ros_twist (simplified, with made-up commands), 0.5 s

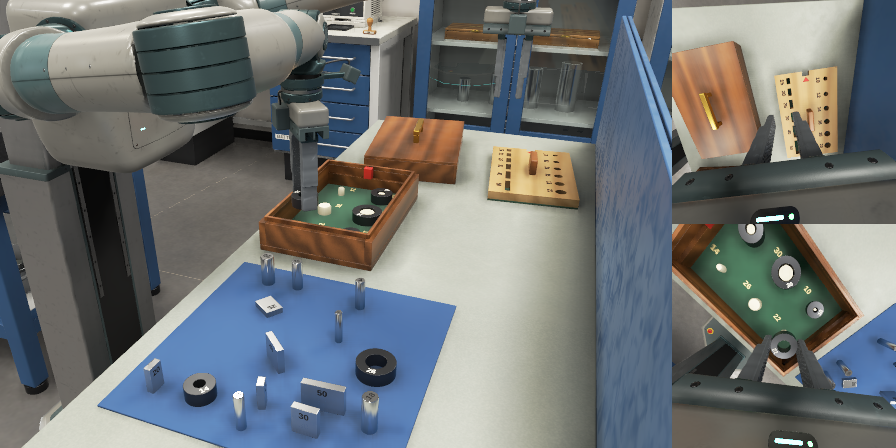R 432 -61 78, 0 0 -100, 62 -78 0, 44. L 706 402 166, 0 0 -100, 100 8 0, 32. Base. Camera 788 -891 484, -30 84 -45, 94 34 0

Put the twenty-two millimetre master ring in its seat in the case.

right_twist: {linear: {x: -0.001, y: -0.001, z: -0.075}, angular: {x: 0.00, y: 0.00, z: 0.00}}
right_gripper: {position: 0.034}
left_twist: {linear: {x: 0.000, y: 0.000, z: 0.000}, angular: {x: 0.00, y: 0.00, z: 0.00}}
left_gripper: {position: 0.032}
cmd_vel: {linear: {x: 0.000, y: 0.000}, angular: {z: 0.000}}
